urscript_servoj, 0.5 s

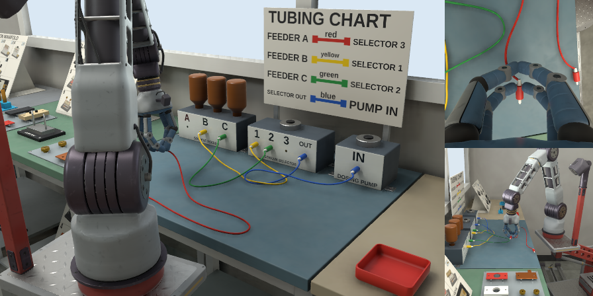R joints -29 17 119 -9 54 -121, 656 169 90, -9 -19 -98, -91 41 0, 0, tips 18 -5 145, 18 4 145, -18 12 144, -18 -11 144. Torso joints 405. Base. Camera -270 -540 512, 82 46 -35, 48 -88 -3
servoj([-0.5017, 0.2910, 2.0855, -0.1532, 0.9380, -2.1151])
rq_move(255)
set_thumb([0.018, -0.005, 0.145])
set_index([0.018, 0.004, 0.145])
set_middle([-0.018, 0.012, 0.144])
set_ring([-0.018, -0.011, 0.144])
set_torso([0.405])
set_base([0.000, 0.000, 0.0000])

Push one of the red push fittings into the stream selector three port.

servoj([-0.2224, 0.3973, 1.9214, -0.0974, 1.0195, -1.9032])
set_thumb([0.018, 0.018, 0.131])
set_index([0.018, -0.029, 0.121])
set_middle([-0.018, -0.021, 0.124])
set_ring([-0.018, 0.022, 0.124])
set_base([0.000, 0.000, -0.0002])
